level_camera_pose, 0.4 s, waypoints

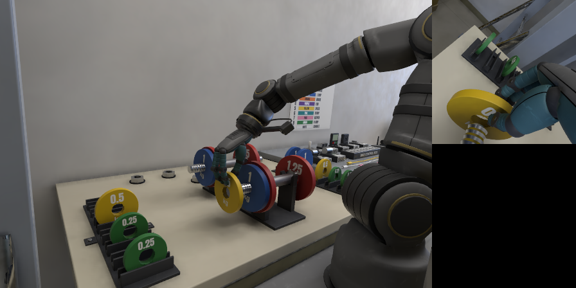R 34 175 536, -3 100 -2, -88 -4 -47, 6, tips 12 29 104, 21 47 106, 7 49 106. Base. Camera 301, 1 18 98, 100 -4 0
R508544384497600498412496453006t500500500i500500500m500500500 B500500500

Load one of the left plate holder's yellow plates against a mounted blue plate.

R512543386497600498412496453000t504521491i497489496m498490495
